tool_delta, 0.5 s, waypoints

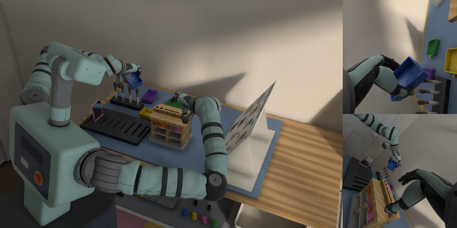R 43 787 1151, -25 87 43, -43 -50 75, 68, tips 13 -1 105, 18 79 105, 3 80 105. L -165 794 1413, -6 85 53, -80 27 -53, 53, tips 13 -5 105, 18 -70 105, 3 -71 106. Base. Camera 1799, 1 58 82, 100 -2 0

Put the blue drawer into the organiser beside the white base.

R500500500500500500501t500499500i500500500m501499500 L626553423502511484485t499483499i499511499m500505499 B500501500
